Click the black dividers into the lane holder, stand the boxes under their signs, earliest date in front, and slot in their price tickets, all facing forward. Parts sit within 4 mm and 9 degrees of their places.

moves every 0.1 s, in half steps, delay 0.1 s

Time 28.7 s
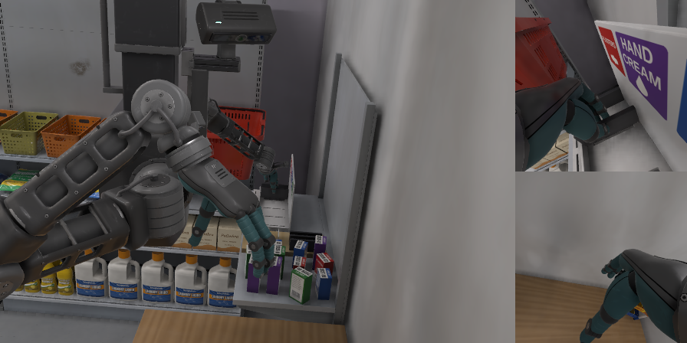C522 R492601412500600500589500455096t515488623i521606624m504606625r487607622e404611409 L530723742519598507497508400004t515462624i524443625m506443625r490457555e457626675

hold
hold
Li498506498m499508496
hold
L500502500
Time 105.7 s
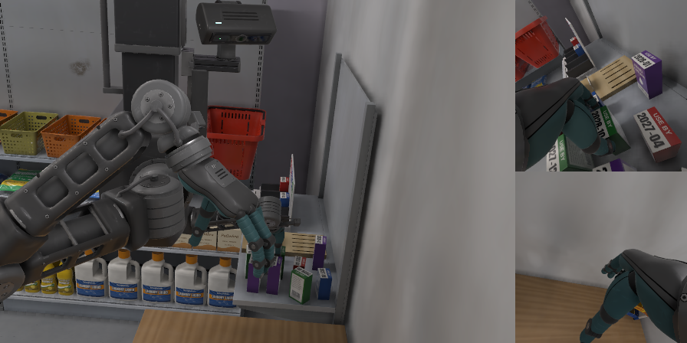C522 R492601412500600500589500455096t515488623i521606624m504606625r487607622e404611408 L530718611514599499491500400035t515488625i515420626m506457574r490460566e434693608

Lt501489499i501513498r500500497
L500486500t500488499i501510499m500500497r500500497
L500466500t500487499i501511499m500500497r500500497
L502438500m500500497r500500497e526502505
L504412498t501488499i501512498m500500497r500500497e540506496
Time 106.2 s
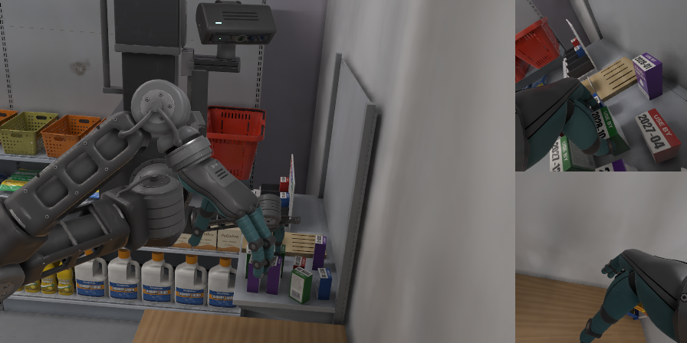C522 R492601412500600500589500455096t515488623i521606624m504606625r487607622e404611408 L530714611514599499491500400033t515488624i515424625m506457570r490460562e436693609

L512400503e550512460
L523408515m500500497r500499497e557514423
L528430537e557508435
L531452563500498500500m500500497r500499498
L526474587
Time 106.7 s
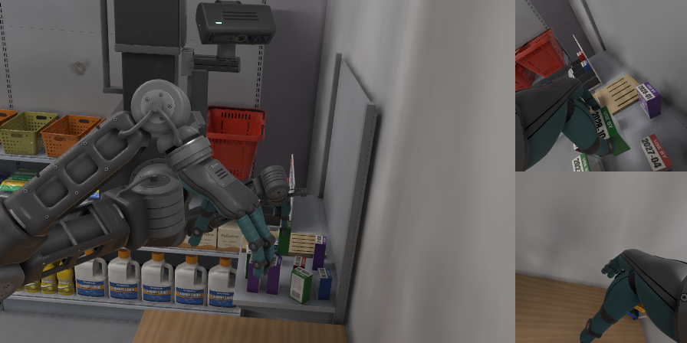C522 R492601412500600500589500455096t515488623i521606624m504606625r487607622e404611408 L533694614514599498491500400033t515488624i515424625m506457566r490459558e447695598

L515492603502498500500m500499498r500499499
L503504612502498500500
L493508614
L487508617500498500500m500499499r500499499e486494543
L483510615e480492555
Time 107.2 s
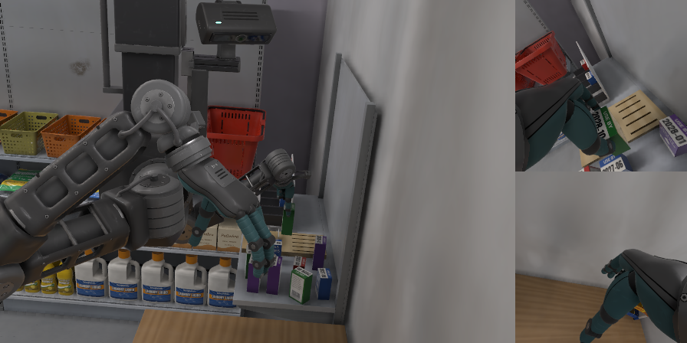C522 R492601412500600500589500455096t515488623i521606624m504606625r487607622e404611408 L536692640514599499492500400033t515488624i515424625m506456563r490458556e452695605

L483508615502498498500e481490557
L483510615502498498500e486490547
L489512615e498488540
L497514614500498500500e508488542
L509516612502496500500e518486545
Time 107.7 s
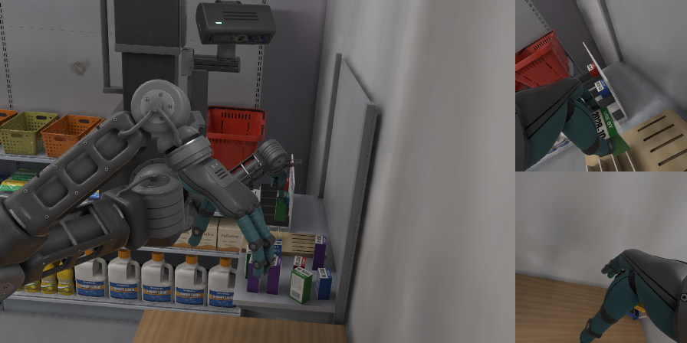C522 R492601412500600500589500455096t515488623i521606624m504606625r487607622e404611408 L532695672514599499494500400034t515488624i515424625m506455562r490457556e449691619

L519518609
L522520593
L519524569
L514522539
L507514514
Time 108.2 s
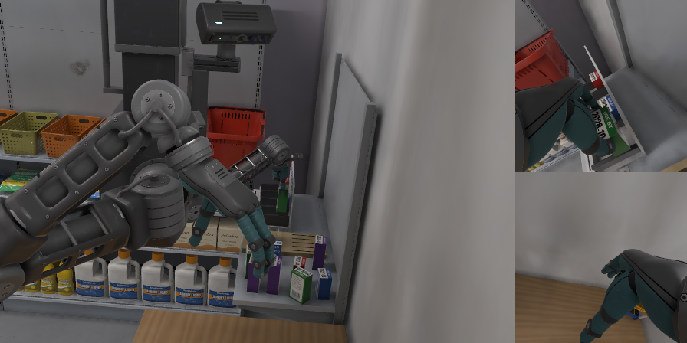C522 R492601412500600500589500455096t515488623i521606624m504606625r487607622e404611408 L536699695514599500495500400034t515488624i515424625m506455562r490457556e455688627

hold
hold
L500498500
L504508502
L508526504498498498500
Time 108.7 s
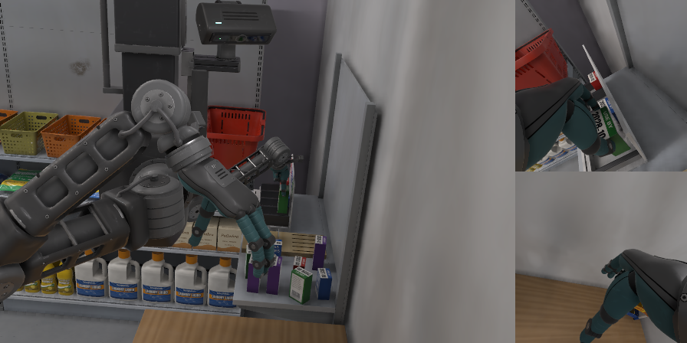C522 R492601412500600500589500455096t515488623i521606624m504606625r487607622e404611408 L536701696514599500495501400034t515488624i515424625m506455562r490457556e455688628

L510544504
L508552502
L504548500
L502536500
L500522500
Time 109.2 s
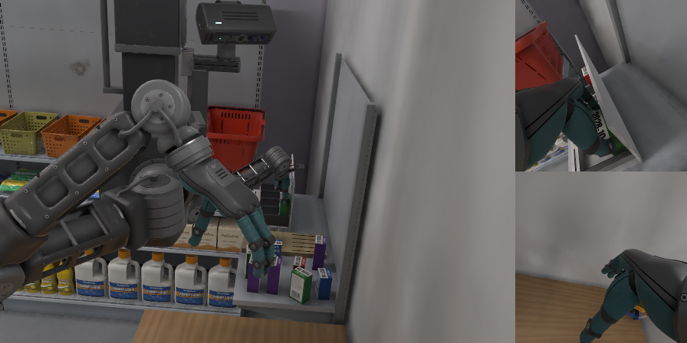C522 R492601412500600500589500455096t515488623i521606624m504606625r487607622e404611408 L538711697515599499496500400034t515488624i515424625m506455562r490457556e455689625

hold
L500502500
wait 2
Lt500494500i501506500
Lt499500500i500501500
Lt500502500i500498500
Lt500504500i500496500
Lt500504500i500496500
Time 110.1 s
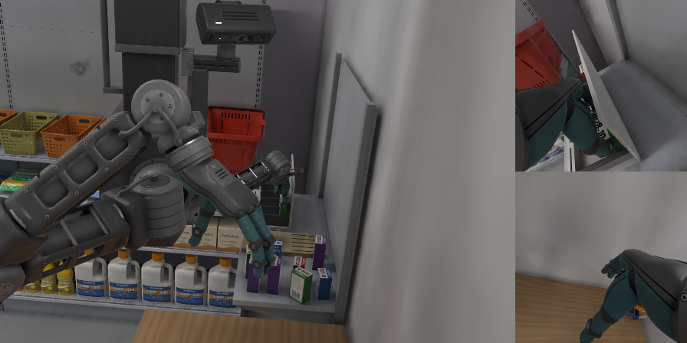C522 R492601412500600500589500455096t515488623i521606624m504606625r487607622e404611408 L539714697515599499496500400037t515490624i515422625m506455562r490457556e455690625

Lt500502500i500495500m500500501r500500501
Lt500499500m500501505r500502505
Lm500502507r500501505
L500488500t500498500m500502508r500501505
L500466500m500500506r500501505e501494512
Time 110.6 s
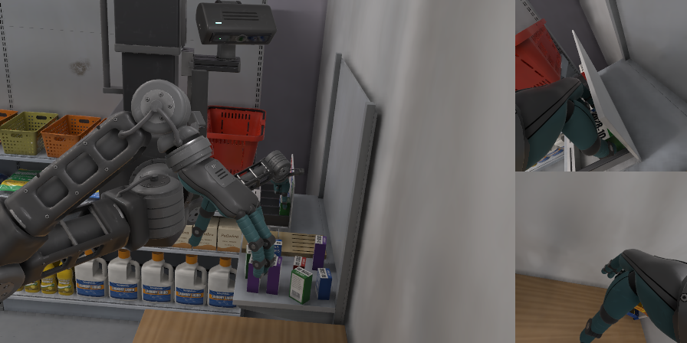C522 R492601412500600500589500455096t515488623i521606624m504606625r487607622e404611408 L539714697515599499496500400040t515492624i515417625m506456567r490458560e455690625

L498452490r500501504
L493458472m500499502r500501503
L485474441500500498500
L480484411m500500501r500500501
L481492393500498494500
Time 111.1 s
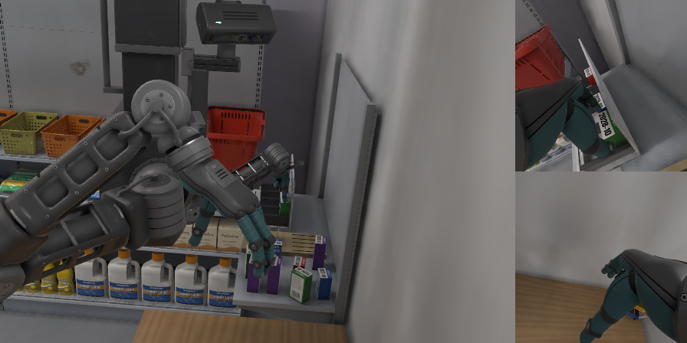C522 R492601412500600500589500455096t515488623i521606624m504606625r487607622e404611408 L537705689516599500496500400039t515491624i515417625m506456573r490460565e451691621

L489496388498498492500e454512456
L499500386498498490500e449504478
L511500389499498488500e456498498
L521504387499498488500e474500491
L529506389499498488500e486500497
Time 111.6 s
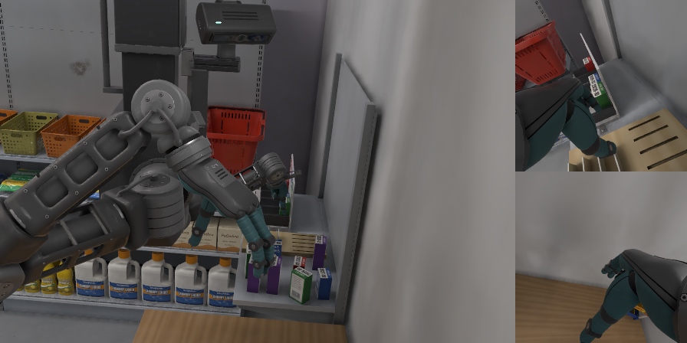C522 R492601412500600500589500455096t515488623i521606624m504606625r487607622e404611408 L537704660525597500498500400039t515491624i515417625m506456574r490460566e441693614

L531506388497496486500e498502492
L531506390499496486500e504500500
L531506388499498486500e511504487
L533506388499498486500e520504489
L535508390499498486500e528506489
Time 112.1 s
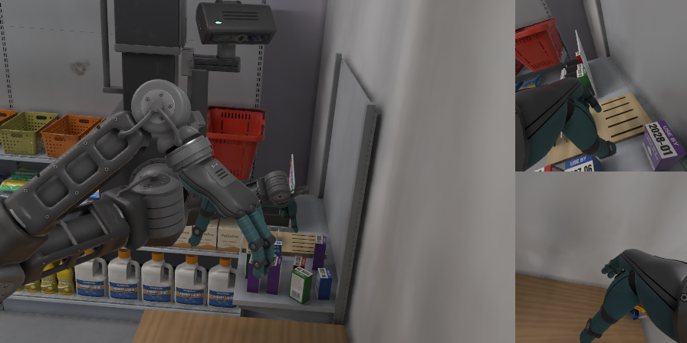C522 R492601412500600500589500455096t515488623i521606624m504606625r487607622e404611408 L544706634535594501501501400039t515491624i515417625m506456574r490460566e441693613

L535508392499498488500e533506480
L537510392499498488500e541504484
L539514392499498488500e545504476
L543518396499498488500e544506460
L545522398500498490500e544506444
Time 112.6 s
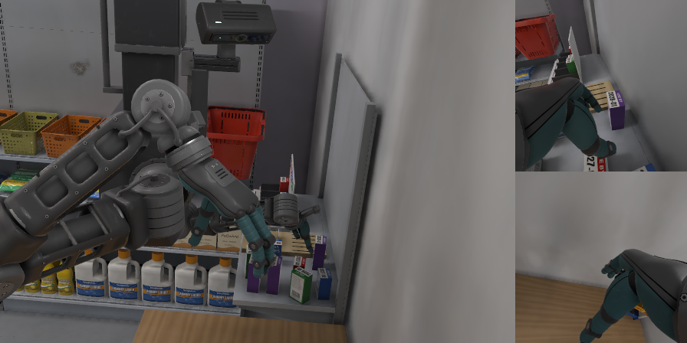C522 R492601412500600500589500455096t515488623i521606624m504606625r487607622e404611408 L554708606545589502503501400039t515491624i515417625m506456574r490460566e451694608

L540526410500500492500e538502448
L531530437
L516524465
L507512486
hold
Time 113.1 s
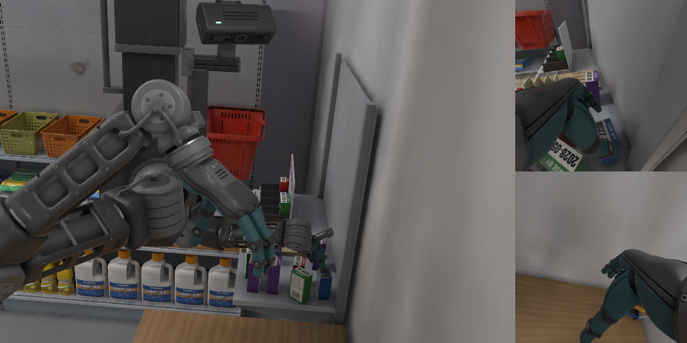C522 R492601412500600500589500455096t515488623i521606624m504606625r487607622e404611408 L563714587550587503504501400039t515491624i515417625m506456574r490460566e459695597

hold
hold
hold
L498516500
L498532500
L498540500
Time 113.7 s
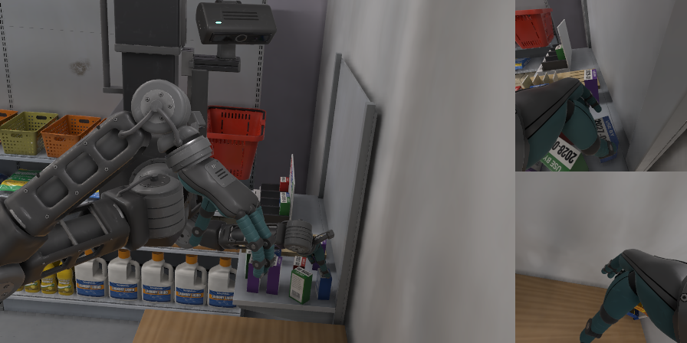C522 R492601412500600500589500455096t515488623i521606624m504606625r487607622e404611408 L563717587550587502504500400039t515491624i515417625m506456574r490460566e459695597

L500532500
L500520500
hold
hold
hold
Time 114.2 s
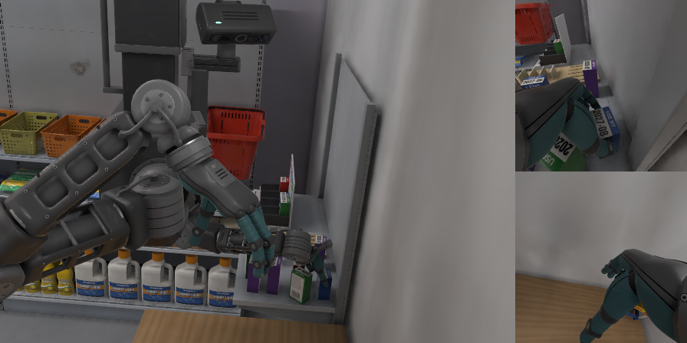C522 R492601412500600500589500455096t515488623i521606624m504606625r487607622e404611408 L563722587550587502504500400039t515491624i515417625m506456574r490460566e458695597

Lt500496500i500505500
hold
Lt500496500i500505500
Lt500496500i500501500
Lt500498500i500503500
Lt501494499i501507499m500500498r500500499
Lt501490499i501512499m500500497r500500497
Lm500500497
